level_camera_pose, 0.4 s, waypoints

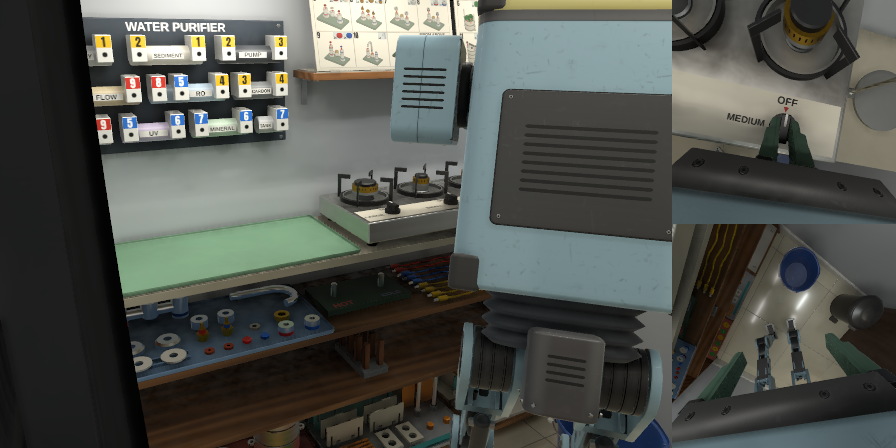R 572 234 1169, 0 100 0, 96 0 -29, 110. L 477 411 1524, -19 91 37, 89 0 45, 13. Base. Camera 1287, 0 33 95, 100 -1 0
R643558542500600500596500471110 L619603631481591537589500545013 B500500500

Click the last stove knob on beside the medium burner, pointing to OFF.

R643559542 L619602631481591537589500545028
